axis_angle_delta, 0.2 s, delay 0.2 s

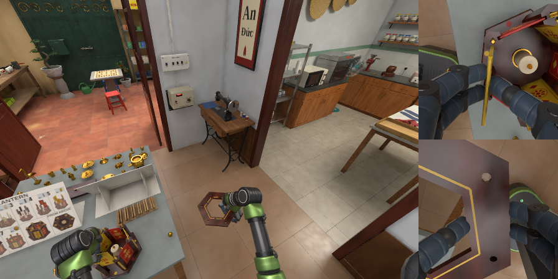R 516 -156 1042, 0 0 -100, -65 -76 0, 34, tips 0 -25 145, 12 26 146, -12 25 146. L 412 435 1035, -8 12 -99, 99 14 -7, 0, tips 0 8 145, 12 -8 146, -12 -8 146. Base. Head -6 38. Camera 119 -9 1841, 78 -9 -61, -11 -99 0

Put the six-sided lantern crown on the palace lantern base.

right position: 0.0 0.0 0.0; rotation: 0.77 -0.63 0.02 0.2; gripper: 1.9; thumb: 0.0 2.2 -0.8; index: 0.0 -2.1 -0.7; middle: 0.0 -2.0 -0.7
left position: 0.0 0.0 -5.6; rotation: 0.33 -0.94 -0.11 0.1; thumb: 0.0 -1.2 -0.6; index: 0.0 1.4 -0.7; middle: 0.0 1.3 -0.7
base: 0.0 0.0 0.0
